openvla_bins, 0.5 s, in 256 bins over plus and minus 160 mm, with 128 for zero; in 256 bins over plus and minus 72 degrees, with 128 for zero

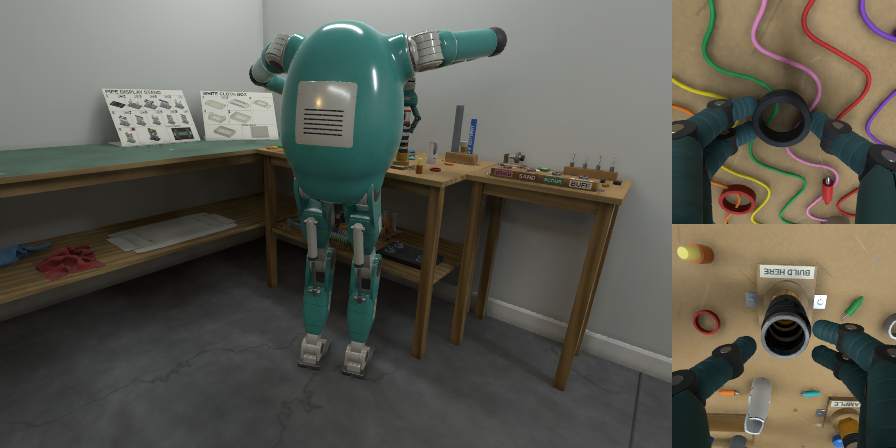R 274 -383 1584, -3 95 31, -82 -20 53, 45, tips 0 -31 145, 12 30 147, -12 31 147. L -165 -394 1978, -4 95 32, 85 -14 51, 39, tips 0 28 145, 12 -28 147, -12 -28 147. Base. Camera 1074, 3 -95 -32

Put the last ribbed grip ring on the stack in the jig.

176 82 146 129 113 123 87 128 129 128 128 128 128 128 128 128 187 114 72 128 141 132 48 128 128 128 128 128 128 128 128 127 128 128 128
